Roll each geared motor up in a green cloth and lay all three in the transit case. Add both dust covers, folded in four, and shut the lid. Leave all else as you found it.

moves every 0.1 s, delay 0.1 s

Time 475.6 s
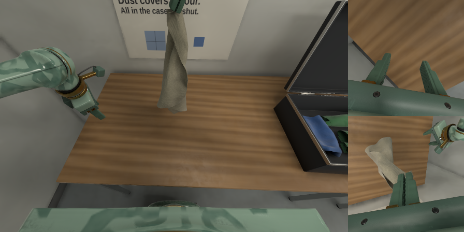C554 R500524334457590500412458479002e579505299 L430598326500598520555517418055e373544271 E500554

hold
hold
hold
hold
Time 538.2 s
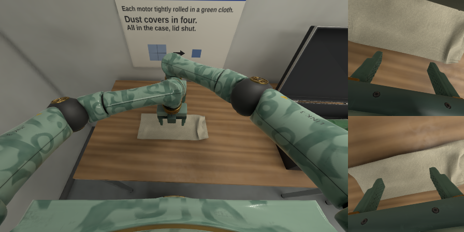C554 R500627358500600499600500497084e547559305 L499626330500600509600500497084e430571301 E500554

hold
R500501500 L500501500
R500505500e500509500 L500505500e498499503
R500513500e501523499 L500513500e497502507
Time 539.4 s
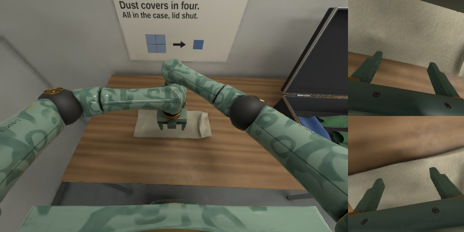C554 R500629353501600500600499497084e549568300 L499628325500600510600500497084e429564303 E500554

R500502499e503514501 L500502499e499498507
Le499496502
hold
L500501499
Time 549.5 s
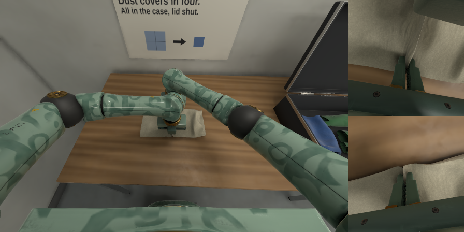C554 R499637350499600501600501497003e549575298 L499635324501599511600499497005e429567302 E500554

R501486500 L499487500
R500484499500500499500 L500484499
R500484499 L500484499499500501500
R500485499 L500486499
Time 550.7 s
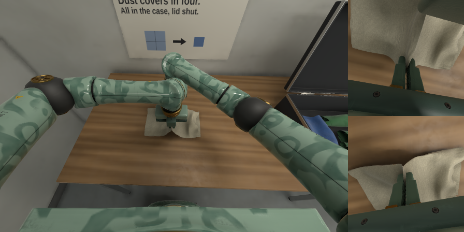C554 R500621350500600500600500497003e552570300 L498620323500599511600500497005e428557305 E500554

R500498500 L500498499
R499487499 L500487499
R499475498 L499475499
R499470498 L499470498
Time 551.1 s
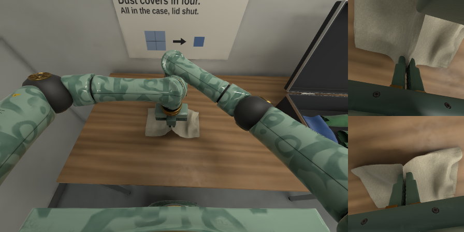C554 R499618350500600500600500497003e552569300 L498617323500599511600500497005e427556305 E500554

R499470498500500500500 L500470498
R499470498 L500470498
R500469498 L499469498
R499470498500500500500 L499470498500500500500
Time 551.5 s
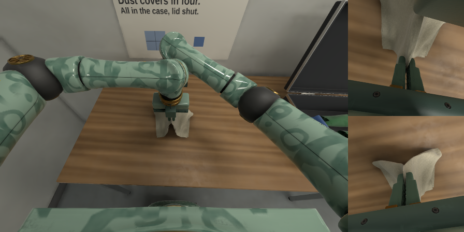C554 R499605349500600500600500497003e553564303 L498604322500599511600500497005e426546307 E500554

R498470497 L499470498
R493472496 L494472497e493483499
R488475495 L489475495
R485476494 L486477494
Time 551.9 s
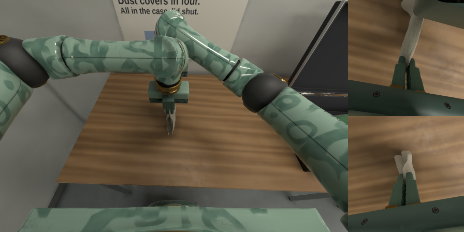C554 R497593348500600500600500497003e553556305 L496592321500599511600500497005e424537307 E500554

R485476494 L485477494
R486477494 L486476494
R486477494 L486476494
R486476494 L486476494
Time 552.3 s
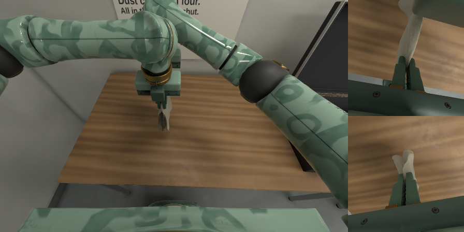C554 R491583346500600500600500497003e549548306 L490582319500599511600500497005e418530306 E500554

R486477494 L486477494
R486481494 L486482495
R486485494 L486486495
R486488494 L487488495e487495494
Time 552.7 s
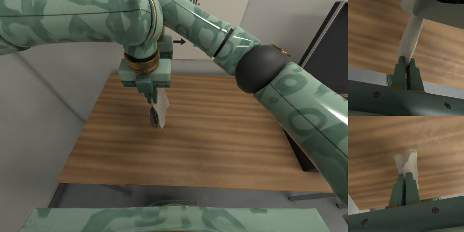C554 R485574344500600500600500497003e544541306 L484573317500599511600500497005e413523303 E500554

R487488495 L487488495e488495494
R487488495 L487488494e487494493
R487489495500500501500e491485497 L488488495
R492493496 L492492497
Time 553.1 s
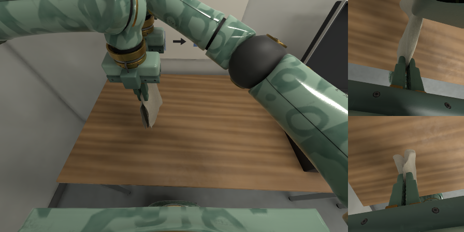C554 R479569341500600500600500497003e538536305 L478568314500599511600500497005e407520300 E500554

R497497498
hold
hold
hold
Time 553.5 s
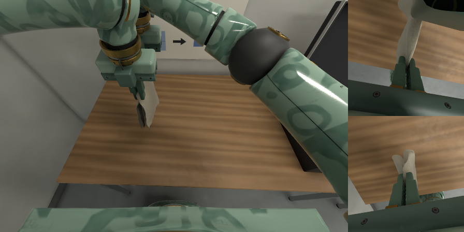C554 R477568341500600500600500497003e537533304 L477567314500599511600501497005e405519298 E500554

hold
hold
L500500499
hold
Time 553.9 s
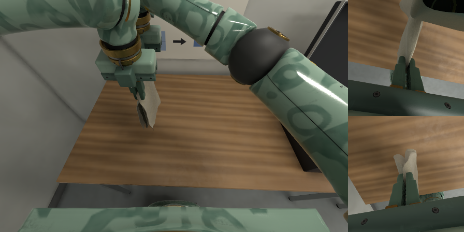C554 R477568341500600500600500497003e537533304 L477567314500599511600500497005e405519299 E500554

hold
hold
hold
hold
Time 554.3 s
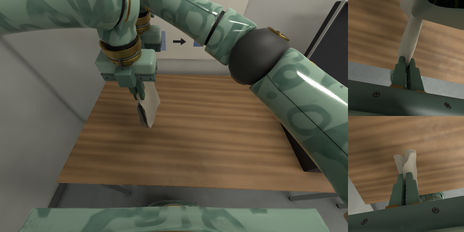C554 R477568341500600500600500497003e537533304 L477567314500599511600500497005e405519299 E500554

hold
hold
hold
hold
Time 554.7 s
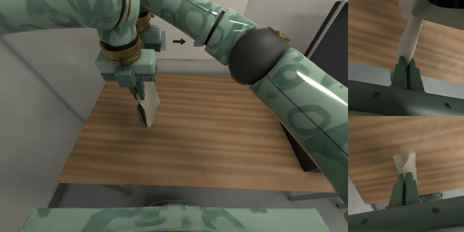C554 R477568341500600500600500497003e537533304 L477567314500599511600500497005e405519299 E500554

hold
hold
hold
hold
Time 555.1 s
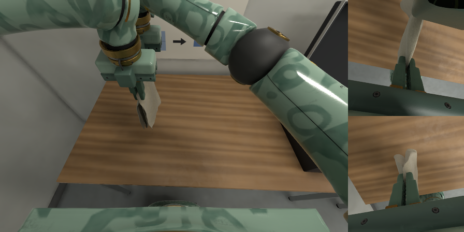C554 R477568341500600500600500497003e537533304 L477567314500599511600500497005e405519299 E500554

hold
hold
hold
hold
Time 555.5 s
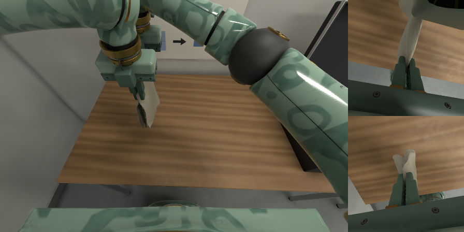C554 R477568341500600500600500497003e537533304 L477567314500599511600500497005e405519299 E500554

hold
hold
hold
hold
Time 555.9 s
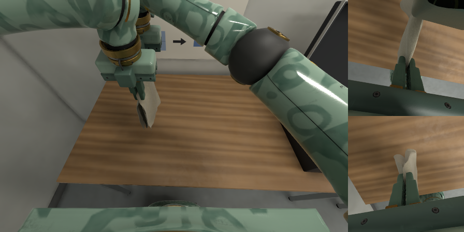C554 R477568341500600500600500497003e537533304 L477567314500599511600500497005e405519299 E500554

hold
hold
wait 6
B500497500
B500492500
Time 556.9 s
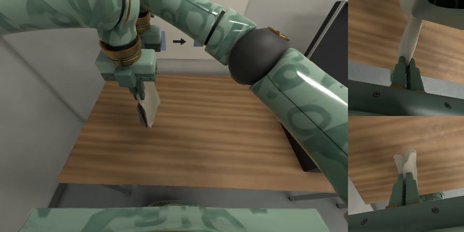C554 R477568341500600500600500497003e537533304 L477567314500599511600500497005e405519299 E500554

B499487500
B499482499
B499477499
B499473499
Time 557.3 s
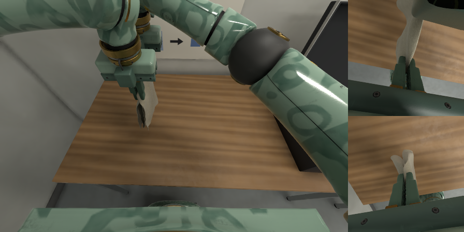C554 R478568341500600500600500497003e537533304 L477567314500599511600500497005e405519299 E500554

B498468499
B498463499
B498458499
B498454499
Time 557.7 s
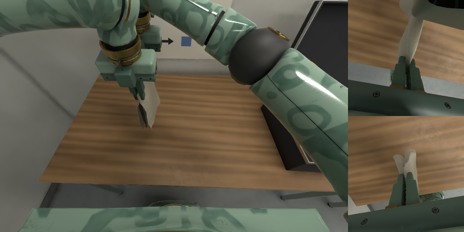C554 R478568341500600500600500497003e538533304 L477567314500599511600500497005e406519299 E500554

B498451498
B498448498
B497444498
B497441498
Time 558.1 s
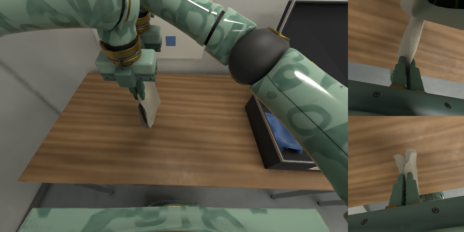C554 R478568341500600500600500497003e537533304 L477567314500599511600500497005e406519299 E500554

R502499499 L502499499 B497439498
B497436498
B497434498
B497433498
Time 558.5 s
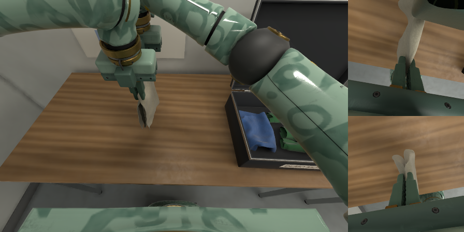C554 R478568341500600500600500497003e537533304 L477567314500599511600500497005e406519299 E500554

B497432498
B497432498
B497431498
B497432498
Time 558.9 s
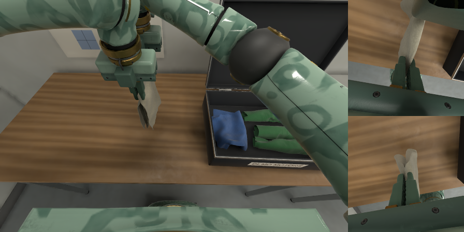C554 R478568341500600500600500497003e537533305 L477567314500599511600500497005e405519299 E500554

B497433498
B497432498
B497434498
B497436498
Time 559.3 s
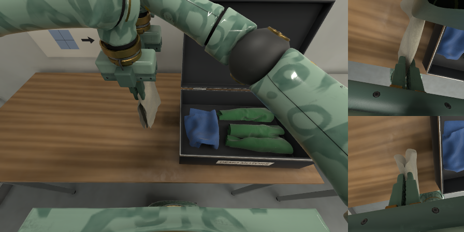C554 R478568341500600500600500497003e537533304 L477567314500599511600500497005e405519299 E500554

B497438498
B497441498
B497444498
B497447498
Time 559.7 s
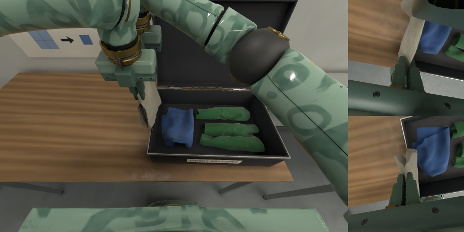C554 R478568341500600500600500497003e537533304 L477567314500599511600501497005e405519299 E500554

B498450499
B498453499
B498458499
B498462499
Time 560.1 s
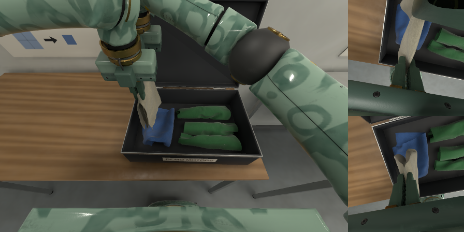C554 R478568341499600500600501497003e537533304 L477567314500599511600501497005e405519299 E500554

B498466499
B499471499
B499476499
B499481499
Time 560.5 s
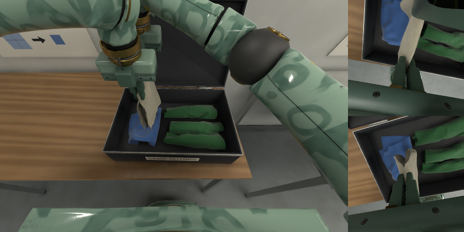C554 R477568341499600500600501497003e537533305 L477567314500599511600501497005e405519299 E500554

B499486499
B500492500
hold
hold
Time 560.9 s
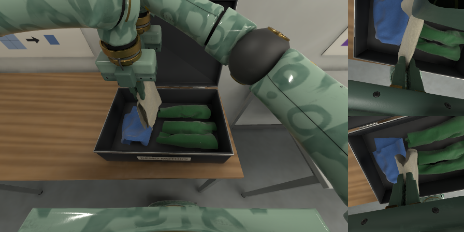C554 R477568341499600500600501497003e537533305 L477567314500599511600501497005e405519299 E500554

hold
hold
hold
hold
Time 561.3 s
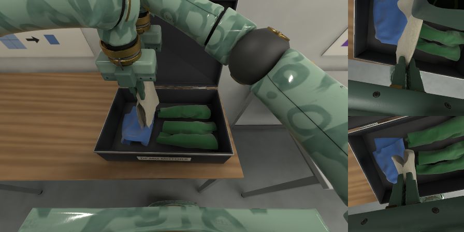C554 R478568341500600500600500497003e537533305 L477567314500599511600500497005e405519299 E500554

hold
hold
hold
hold
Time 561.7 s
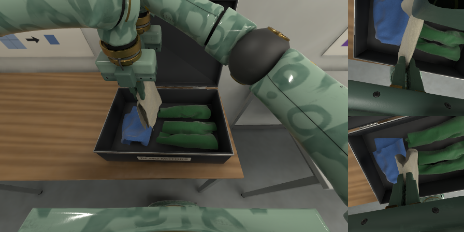C554 R478568341500600500600500497003e537533305 L477567314500599511600500497005e405519299 E500554

hold
hold
hold
hold
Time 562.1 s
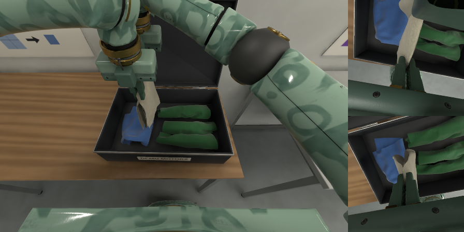C554 R478568341500600500600500497003e537533304 L477567314500599511600500497005e405519299 E500554

hold
hold
hold
hold
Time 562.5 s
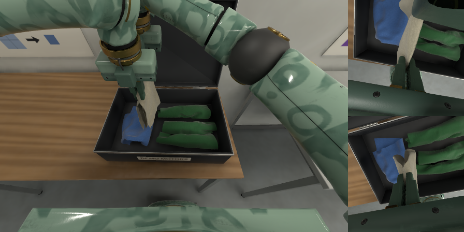C554 R478568341500600500600500497003e537533305 L477567314500599511600500497005e405519299 E500554

R503511500500500501500 L503512499500500501500
R505523500 L505524499
R507530500500500502500 L506529500500500502500
R506528500500499502500 L506527500
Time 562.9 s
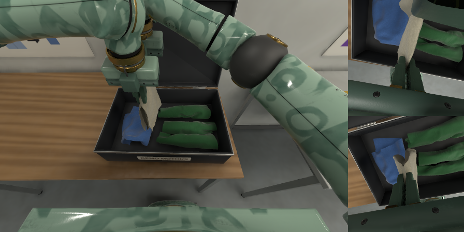C554 R479573341499600500600501497003e539537305 L478572314499599511600501497005e407522300 E500554

R506521500500499502500 L506521499501500501500
R506514499500500502500 L506515498501500502500
R506511499500500502500 L506511499500500502500
R507510499500500502500 L507510500500500502500
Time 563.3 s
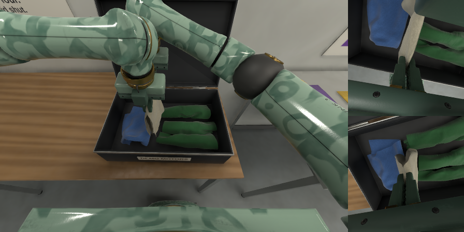C554 R481583341496600500600504498003e545545306 L480581314496599511600504497005e410527302 E500554

R512508499500500503500 L511508499500500503500e515504506
R516504499500500504500 L516504499500500504500e524502508
R520503500500500504500 L520502499500500504500e527499508
R520503500500500504500 L520503499501500504500e525495506
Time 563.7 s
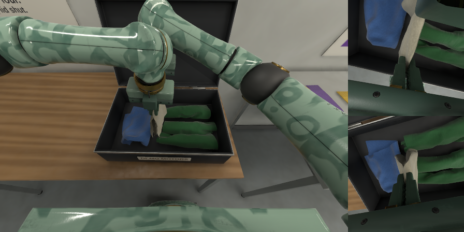C554 R486586341491600501600509498003e552550306 L485585314492599511600509497005e418528305 E500554

R517504499499500503500 L517504499501500503500e525498505
R515504498499500502500 L516504499500500502500e521501504
R515506499500500502500 L515505499500500502500e520500503
R516504500500500503500 L516505499500500503500e521498502
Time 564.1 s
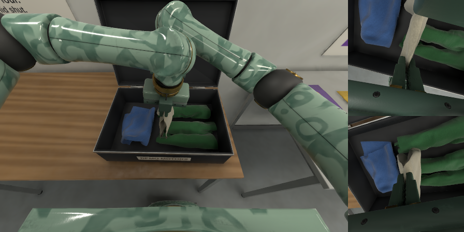C554 R493588341487599500599513498003e561554306 L493587314487598511599514498005e428527307 E500554

R516505499500500503500 L516505499500500503500e521501502
R516505499500500503500 L516505499500501502500
R515507500500500503500 L515507499501501502500
R515508500 L515508499501500503500
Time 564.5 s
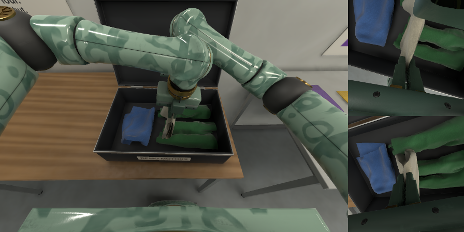C554 R500591341482598500598518498003e569558305 L499589314483598511598517497005e437528308 E500554

R516509499500500502500 L515508499500500503500
R516509499500500503500 L515508499500500502500
R516509499500500503500 L515509499500500502500
R514508499500500502500 L514508499500500503500
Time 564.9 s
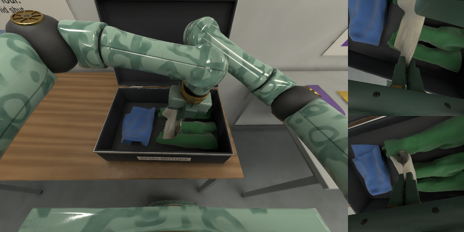C554 R507594341479598500598521498003e576563302 L506593314479597511598521497005e446529308 E500554

R509504499500500502500 L509505499
R503501500
hold
hold
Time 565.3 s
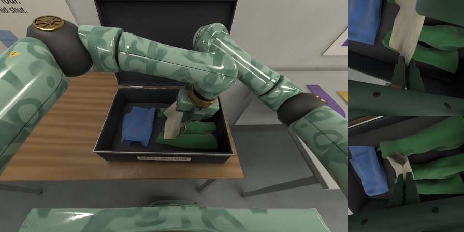C554 R511597341476597500597524498003e580566300 L510596314476597511597524498005e451530308 E500554

hold
hold
R507505499 L507505499501500501500
R514510499500500501500 L514510500
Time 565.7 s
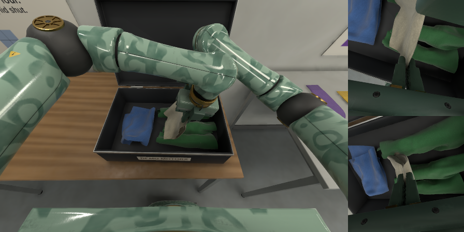C554 R511597341476597500597524498003e580566300 L510596313477597511597524498005e451530308 E500554

R518513499500500502500 L518512499500500502500
R517512499500500502500 L518512499
R516512499500500502500e512514489 L517513499501501501500e520514495
R516513499 L516513499501501501500e519514495
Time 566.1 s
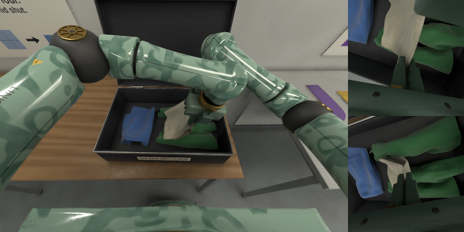C554 R517602340474597500597526498003e585570296 L517601313474596511596526498005e460534306 E500554

R516515500501500501500 L515514500501500502500e519513494
R515515500501501502500 L514515500
R514516499 L514516499500500501500
R513516499500500501500 L513516499500500501500
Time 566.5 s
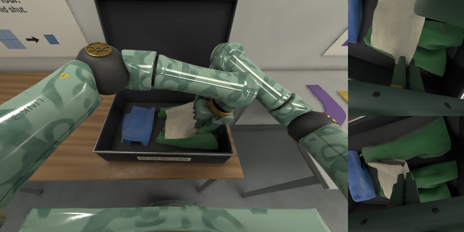C554 R524608340472596501596528498003e590575291 L523606313472595512596528498005e468539303 E500554

R510514499 L509514499
R505512499 L506511499
R503510500 L503510499
R503509500 L503509500
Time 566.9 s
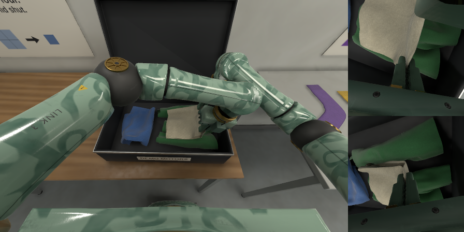C554 R528614340471596501596529498003e592579288 L528613313471595512596529498005e473544301 E500554

R502506500 L502506500
hold
hold
R500499499
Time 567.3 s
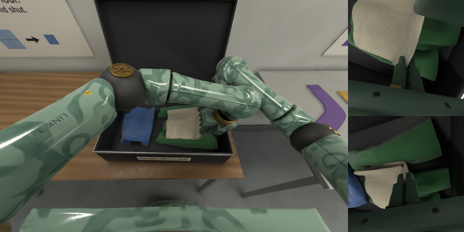C554 R529617340471596501596529498003e592580287 L528615313471595512596529498005e474546300 E500554

R501499499500500500510 L500499499500500500510
R503499499500500498500 L503499499500500498509
R506499500500500496521 L506499500500500496513
R507499500500500495500 L507499500500500495500
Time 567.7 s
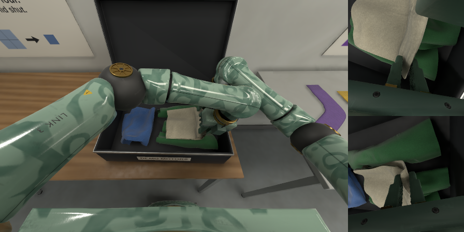C554 R530617340472596501596528498013e592580287 L529615313472595512596528498014e474546300 E500554

R507499499499500495514 L507499499500500495519
R507499499499500495500 L507499499500500495500
R508498500500500495514 L507499499500500495514
R508498499500500495500 L508499500500500494500
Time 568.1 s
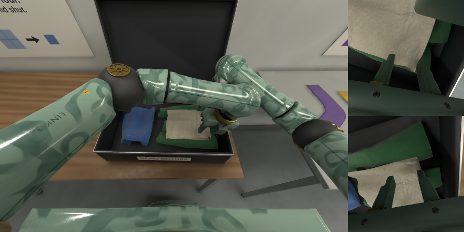C554 R533616340479598500598521497041e593577288 L532615313479597512598521498041e473547301 E500554

R507498499500500495503 L507498500500500495503
R506495500500500496500 L506494499500500496500
R505491499500500497500 L505491499500500497500
R505489499500500497500 L505490499500500497500
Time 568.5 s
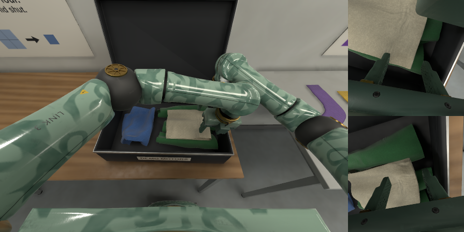C554 R536615340486599500599514497058e594575289 L535614313486598512599514498058e472547301 E500554

R504487500500500497500 L504488500500500497500
R501482500 L501482500500500498500
R497476499499500498503 L498476500500500498503
R496474499 L497474499
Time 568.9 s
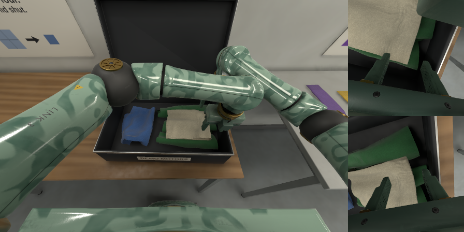C554 R538610340490599501599510498058e595571291 L537608313490599512599510498058e470544302 E500554

R496475499500500499500 L496475500500500499500
R498484499 L498485500
hold
R500500500 L500499499
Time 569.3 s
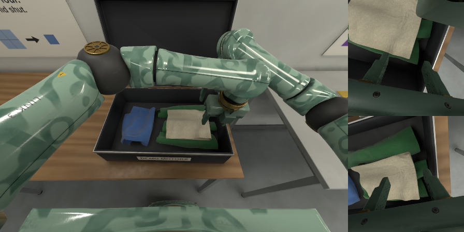C554 R536600340491600500600509497061e595564295 L535599313492599512600508498061e468538303 E500554

hold
hold
hold
B500503500
